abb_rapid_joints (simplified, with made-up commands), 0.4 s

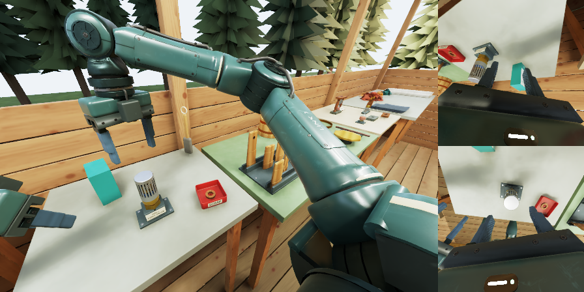R joints 115 20 -87 82 112 -104 -136, 457 -61 1021, -1 0 -100, 37 -93 0, 75. L joints 117 48 -94 127 93 -72 47, 406 100 956, 40 -28 -88, 57 82 0, 53. Torso joints 246. Base. Camera 104 -52 1199, 71 -50 -50, -57 -82 0
T_ROB_R: MoveAbsJ [114.9,19.9,-86.9,81.6,112.4,-104.5,-136.3], v10, fine, tool0;
T_ROB_R: g_MoveTo 74.7;
T_ROB_L: MoveAbsJ [116.9,48.4,-94.1,127.5,93.3,-71.5,47.0], v10, fine, tool0;
T_ROB_L: g_MoveTo 53.3;
Set_torso [245.6];
Set_base [0.0,0.0,0.0];

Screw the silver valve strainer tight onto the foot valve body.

Stop;
